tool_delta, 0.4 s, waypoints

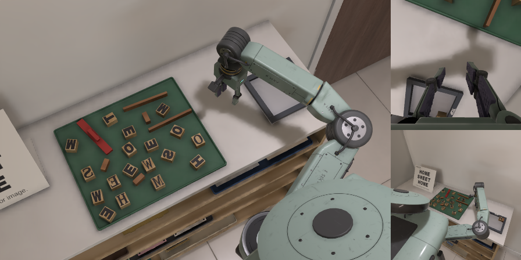R 93 1153 709, 0 100 0, -73 0 68, 46. Base. Camera 1226, -1 89 45, 100 1 0

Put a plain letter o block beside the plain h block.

R655540506500501473500 B500500500
